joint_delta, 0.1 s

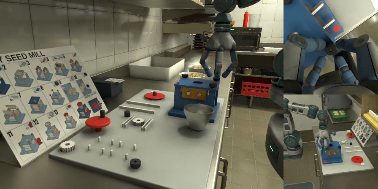R joints 72 -60 -15 127 -1 68 162, 350 -210 1015, 0 0 -100, -99 -10 0, 36, tips 0 -28 157, 27 0 157, 0 27 157, -28 0 157. Torso joints 575. Base. Camera 308 717 1199, 35 -89 -30, -93 -37 1

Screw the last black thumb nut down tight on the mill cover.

R497504494483499524499500t500500500i500500499m500500500r499500500 B500500500
